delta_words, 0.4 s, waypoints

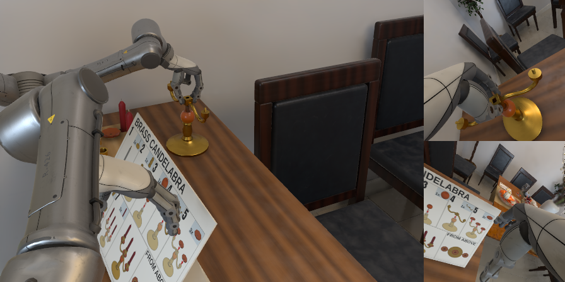R -116 517 573, 1 100 0, 97 -1 25, 104, tips 9 -10 133, 25 112 135, 7 113 135, -11 113 131. L -56 642 1259, 2 100 2, -85 2 -52, 18, tips 16 -34 134, 25 -68 135, 6 -68 135, -11 -47 60. Base. Camera 806, 1 53 85, 100 -2 0

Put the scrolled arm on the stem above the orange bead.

R right 0 L down 10 near 1 close 15t500475491i498513496m500513495r500501500 B500500500
